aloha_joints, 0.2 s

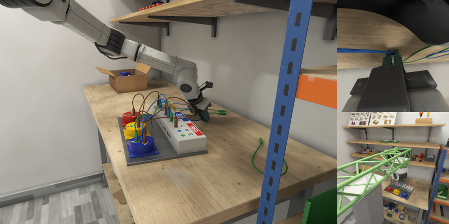R joints -61 68 105 73 -40 -49 118, 914 228 18, 50 26 -82, -46 89 0, 11. Torso joints 602. Base. Camera 489 -650 387, 26 91 -33, 96 -28 -1
[-1.061, 1.191, 1.831, 1.273, -0.701, -0.859, 2.057, 0.11, 0.602, 0.000, 0.000, 0.000]

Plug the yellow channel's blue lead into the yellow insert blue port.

[-1.063, 1.198, 1.828, 1.281, -0.710, -0.865, 2.059, 0.00, 0.602, 0.000, 0.000, 0.000]
